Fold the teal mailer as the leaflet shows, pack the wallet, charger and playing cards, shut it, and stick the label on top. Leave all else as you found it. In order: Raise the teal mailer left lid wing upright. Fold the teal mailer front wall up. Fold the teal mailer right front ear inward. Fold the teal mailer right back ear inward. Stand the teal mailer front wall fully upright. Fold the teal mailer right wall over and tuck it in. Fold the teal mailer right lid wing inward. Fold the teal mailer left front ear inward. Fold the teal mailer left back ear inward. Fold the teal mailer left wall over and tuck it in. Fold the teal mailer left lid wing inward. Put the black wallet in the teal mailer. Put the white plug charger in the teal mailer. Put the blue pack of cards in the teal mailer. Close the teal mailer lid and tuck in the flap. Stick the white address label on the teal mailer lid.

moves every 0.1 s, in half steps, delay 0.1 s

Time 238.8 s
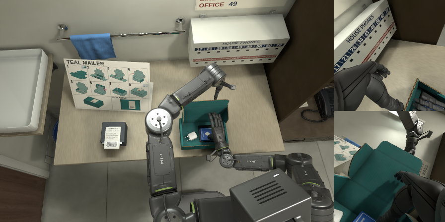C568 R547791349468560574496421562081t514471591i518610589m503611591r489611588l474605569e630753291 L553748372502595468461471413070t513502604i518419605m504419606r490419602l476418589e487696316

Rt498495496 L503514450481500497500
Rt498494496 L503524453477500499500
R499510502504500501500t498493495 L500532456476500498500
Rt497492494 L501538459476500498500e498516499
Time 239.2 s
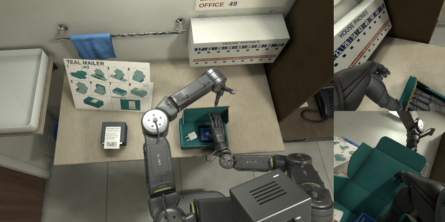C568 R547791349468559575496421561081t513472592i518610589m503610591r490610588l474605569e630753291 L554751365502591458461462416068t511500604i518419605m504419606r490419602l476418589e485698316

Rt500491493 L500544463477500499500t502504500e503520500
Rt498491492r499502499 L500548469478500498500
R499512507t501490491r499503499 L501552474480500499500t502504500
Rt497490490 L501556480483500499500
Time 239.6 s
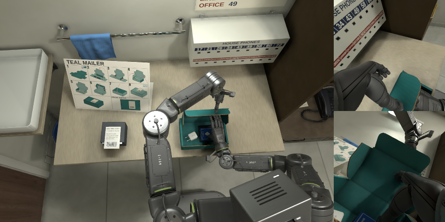C568 R547791349468558575497421561081t513472592i518610589m504610591r490609588l474605569e630753291 L554758359503584446461452422071t513502605i518419605m504419606r490419602l476418589e486701316

Rt498490490r499504499 L500558484483500499500
Rt496490489r499504498 L499560489484500500500
Rt497490490 L499558492486500498500
Rt498490490 L500544494t500499500
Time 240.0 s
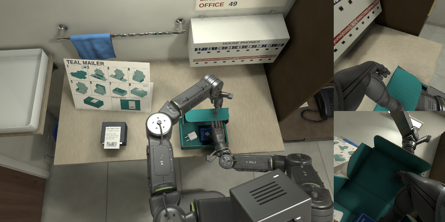C568 R547791349468558575497421561081t512471589i518610589m503611591r490610589l474605569e630753291 L554765358503580440461446426075t514506604i518419605m504419606r490419602l476418589e489707315

Rt499489491r499504497 Lt499497501
Rt500490491 Lt499495501
Rt500490491r499504497 Lt499493501
Rt500490491 Lt499492502i500503501m500501500r500505500l500502501
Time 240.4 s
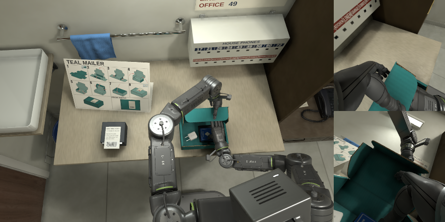C568 R547791349468559574497421562081t512469588i518610589m503611591r489611588l474605569e630753291 L554768357504578438460444427075t514506604i518419605m504419606r490419602l476418589e490709315

Lt499489502i500506501m500502500r500506500l500505502
Rt500490491
Rr499504497 L500504497500500500500
Rt500490491 Lt501493501i500506501
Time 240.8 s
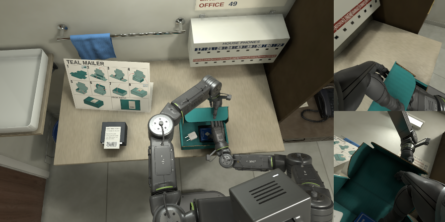C568 R547791349468559574496421562081t513469588i518610589m503611591r489611588l474605569e630753291 L554768357504578438461444427071t513503605i518420605m504421606r490424602l476423591e490709315

hold
Rt501489492
R501496493493500499500 L498504496502498501500
R502478486477500499500 L497506495505496504500
R501468480460500498500t500488490r499504497 L495506493506494505500
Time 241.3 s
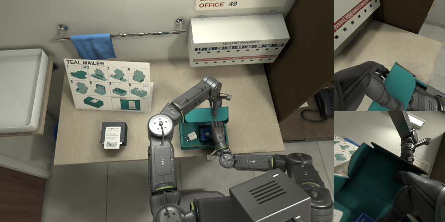C568 R547790348469564570496426567081t514469590i518610589m503611591r490612587l474605569e631753291 L554768357504579439462445426071t513504605i518421606m504421606r490424602l476423591e489709315

R502464476447500498500t499492493e532468514 L495506491508492506500
R502470460443494496500t498498498e534464515 L495506488508492506500t501493501
R504478443444488495500t499499499e538464514 L496506486506494505500
R507482423453478494500t499500500r498503498e549464504 L497508487505494504500i499504500
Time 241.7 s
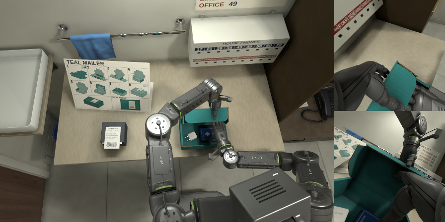C568 R548787343469580551494445583081t513469589i518610589m503611591r489614585l474605569e636748292 L553768356504581442466446423069t514503605i518422606m504421606r490424602l476423591e487708315

R513486404462470492500r500499501e558462496 L498506490505496504500
R531490404471458488500r501497502e575446492 L498506490503496505500
R552494416474450484500r501497502 L497506487505496504500
R569496430477442478500 L497510479515496504500t500492501
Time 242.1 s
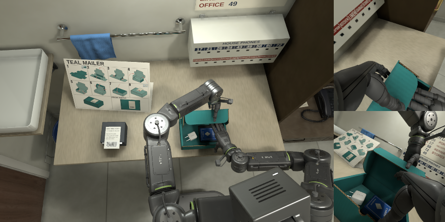C568 R551785329466589530475461589081t512469589i518610589m503611591r489612587l474605569e646741292 L553769355503582443469447421070t514504605i517423606m504421606r490424602l476423591e486707315

R579496441478440476500 L499514467530496504500t500491501i500503500m500501500r500502500l501501501
R588496448479444475500 L500520456543498505500e454480493
R597496456481452476500 L501522449551500504500
R608494468484466479500 L501526446554500504500t500493501
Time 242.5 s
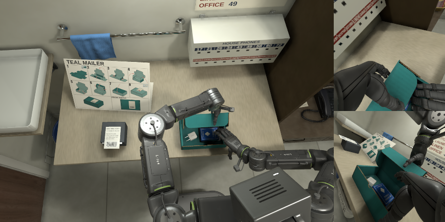C568 R564785320473596510446476580081t512469589i518610589m503611591r489612587l474606569e660726289 L553772350502591459472461412067t514502605i517423605m504422606r490426602l477426592e480705314

R617494478485478480500 L501530446556502502500t500492501i500504501m500502500r500501500l499500500
R627496486490486481500 L501532449556502502500
R628496490490490481500 L503536450554502501500t500494500
R602498494493494484500 L502540454554502501500i500505500
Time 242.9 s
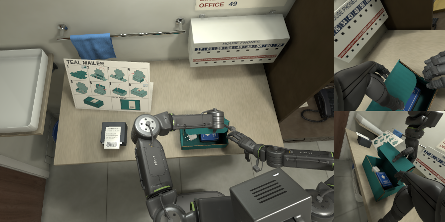C568 R583785317482598502436487575081t512469589i518610589m503611591r489612587l474605569e671712279 L553776344499599487472487405065t514500605i517423606m504423606r490427602l477427592e476706313

R564498496 L503542459556500502500
R528498498 L502544463556500502500e515558492
L503548466556500502500e522564490
L502546470551502501500e525562489
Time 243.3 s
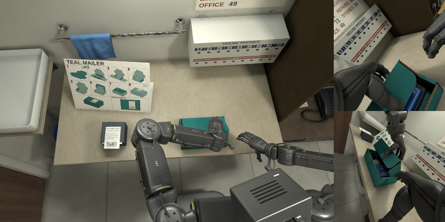C568 R591785317486599500434491575081t512469589i518610589m503611591r489612587l474605569e674708275 L554782339498599516472514405065t514501604i517424605m504424606r490427602l477427592e477714311

Re499496504 L502544473546502502500e526560488
L510540472538504498500e502606457
L504534480531502500500e475638424
L499524486520500501500e469624425
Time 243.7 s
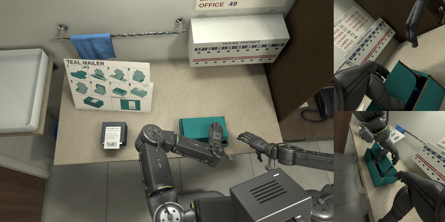C568 R591785317486599500434491575081t512469589i518610589m503611591r489612587l474605569e674707275 L555789336499593538471536411065t514501604i517423605m504424606r490427602l477427592e478727307

L490514494
hold
Lt498495501
hold
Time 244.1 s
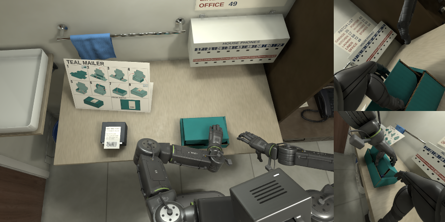C568 R591785316486599500434491575081t512469589i518610589m503611591r489612587l474605569e674707275 L554789335498591541471539412065t515500605i518422605m504424606r490427602l477427592e475737300

hold
hold
hold
R497500497
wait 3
L500498494483502499500t498497500i500504500l500499500
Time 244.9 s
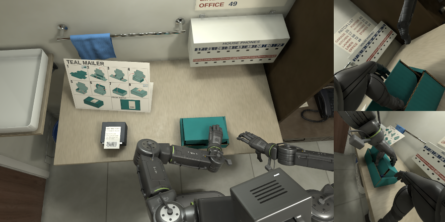C568 R591785317487599500434491575081t512469589i518610589m503611591r489612587l474605569e674707275 L554790335498591541471539412065t515500605i518422605m504424606r490427602l477427592e475737300

L500496487464502499500t500499500i500501500l500499500
L501494483447502498500t501500500i500501500l500501500
L501494480439502498500t500499500l500501500e489466517
L500496479440502497500e491466516
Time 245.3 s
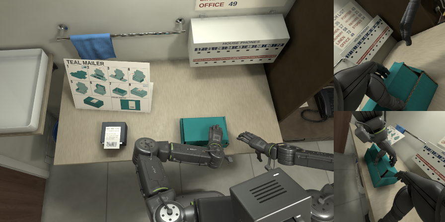C568 R591785317487599500434491575081t512469589i518610589m503611591r489612587l474605569e674707275 L554789333498598521471519406067t515500605i518420605m503421605r490427602l477428592e473734301

L500500479443502496500t500498500e494470516
L500508479453500497500l500501501
L501514480463500498500t500499500m500503500
L500518482473500498500m501504500l500501500
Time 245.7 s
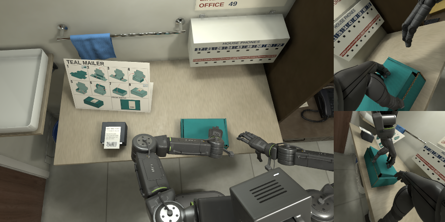C568 R591785317487599500434491575081t512469589i518610589m503611591r489612587l474605569e674707275 L555790329500600494471494405065t515499605i518422605m503421605r490427602l477428593e473731303

L499518486483500499500m501505500l500499500
L499514489
L498504493m500503501
L498474490504500501500e498482509
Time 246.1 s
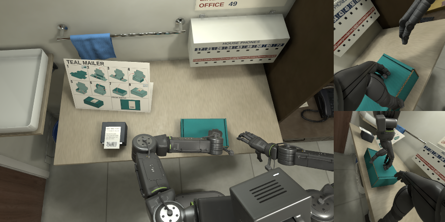C568 R591785317487599500434491575081t512469589i518610589m503611591r489612587l474605569e674707275 L555792328500599487470487405063t515499605i518422605m504425605r490427602l476427592e473731303

L499448489510500501500e498458522
L499446489t499500500i500499500m500497500r500497500l500497499e498454522
L499462492t498501500m500496499r500494500l500494498
L500482494503500500500l500494498
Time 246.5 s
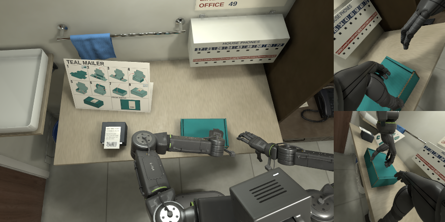C568 R591785317487599500434491575081t512469589i518610589m503611591r489612587l474605569e674707275 L555786326500600491471491405064t514499605i518422605m504423606r490424602l477425592e472726305

hold
Lt499501500l500498499
Lm499499500
hold
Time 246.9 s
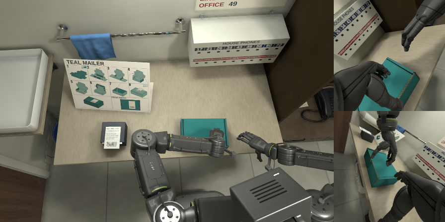C568 R591785317487599500434491575081t512469589i518610589m503611591r489612587l474605569e674707275 L555785326500600492470492405066t513500605i518421605m504422605r490421602l477422591e472725306

Ll500498499
L497500497
L496500499
hold
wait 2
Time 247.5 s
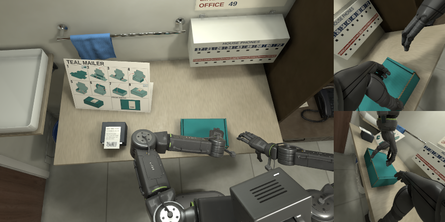C568 R591785317487599500434491575081t512469589i518610589m503611591r489612587l474605569e674707275 L555785326500600492470492405067t513500605i518421605m503421605r490421602l477423591e472725306

L453496487503500500500t500498500i500504500m500503500r500503500l500503501e463470498
L410494477507498501500t500493499i500506500m500509500r500508500l500505501e422460481
L368492468510496501500t500489499i500506500m500510500r500510500l499505500e384458458
L351492463510496501500t499496500i500506500m500505500r500505500e371466433
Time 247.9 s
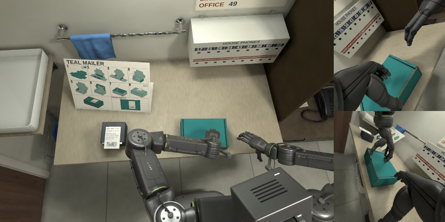C568 R591785317486599499434491575081t512469589i518610589m503611591r489612587l474605569e674707275 L545785324500600494471495404053t513494604i518427605m503429605r490428602l478429593e464721303

L346492462510496501500t499495500i500505500m500503500r500503500e365468415
L355492462510496501500t500490500i500506500m500502500l500500499e375468406
L394494471t500498500i500502500
L437496481t501493500i500504500m500503500
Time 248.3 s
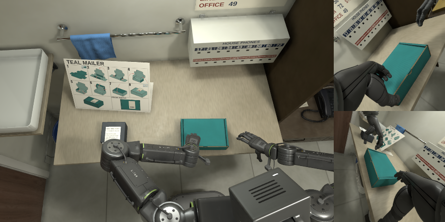C568 R591785316487599500434491575081t512469589i518610589m503611591r489612587l474605569e674707275 L523783319500600500473500404041t513486604i518433605m503432605r490431602l477430591e444716290

Lt500503500i500499500m500501500
hold
Lm500499500
hold
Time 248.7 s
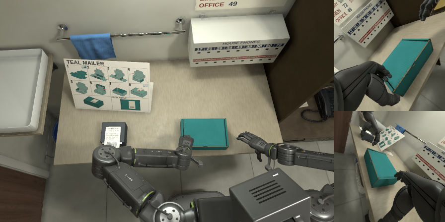C568 R591785317487599500434491575081t512469589i518610589m503611591r489612587l474605569e674707275 L520783319500600500473500404043t513488604i518433605m503433605r490431602l477430591e441716288

B499501500
B493507499
B482517498
B471528497
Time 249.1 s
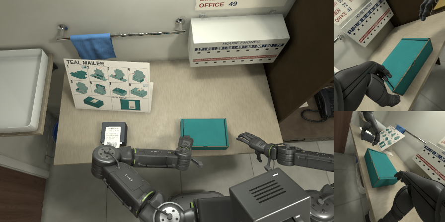C568 R590785314486599499434492575081t512469589i518610589m503611591r489612587l474605569e671707272 L518784317500600500473500404044t513489604i518432605m503433605r490431602l477430591e439716285

B464534497
B463535496
B469529497
B481518498
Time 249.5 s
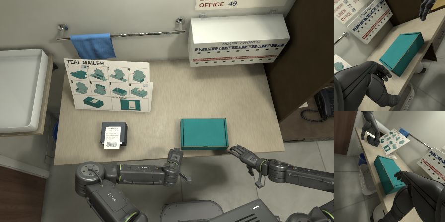C568 R575784295487599500435491576081t512469589i518610589m503611591r489612587l474605569e660707255 L504783298501600501472501404044t513489604i518432605m503433605r490431602l477430591e427716271

L508502509
R509506511
hold
hold
